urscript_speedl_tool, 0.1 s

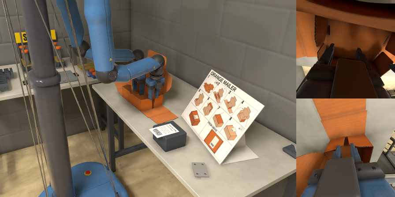R 46 642 1325, -6 98 17, -84 4 -54, 30. L -44 670 1456, 2 100 -2, 54 -3 -84, 70. Base. Camera 725, 1 44 90, 100 -3 0

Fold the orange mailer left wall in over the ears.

speedl(in_tool([0.001, 0.001, 0.008, 0.13, 0.00, -0.02]), a=5) # right
rq_move(184) # right
speedl(in_tool([0.000, -0.103, -0.210, -0.69, -0.01, -0.01]), a=5) # left
rq_move(131) # left
set_base([0.000, 0.000, 0.00])
